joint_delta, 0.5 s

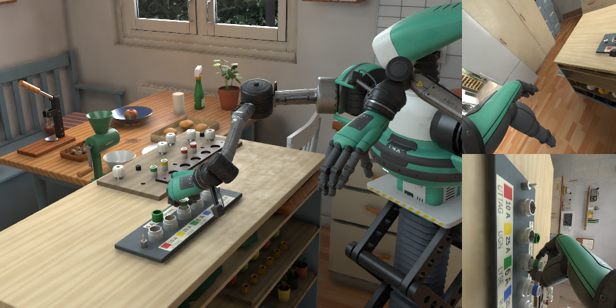R joints 96 40 -104 87 -138 101 -122, 560 -336 62, -31 -63 -72, 90 -43 -1, 13, tips 15 27 125, 15 65 126, 7 45 63, -10 43 55, -22 42 51. L joints 107 58 -67 122 79 -98 60, 443 171 298, 0 0 -100, -100 0 0, 96, tips 15 12 123, 21 -106 124, 4 -106 125, -13 -107 122, -28 -104 102. Torso joints 265. Base. Camera 1123 884 747, -47 -80 -38, -86 52 -2

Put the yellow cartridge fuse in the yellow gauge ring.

R518491509497511516486510t500493500i500509500m500498510r500497507l500498506 B500500500
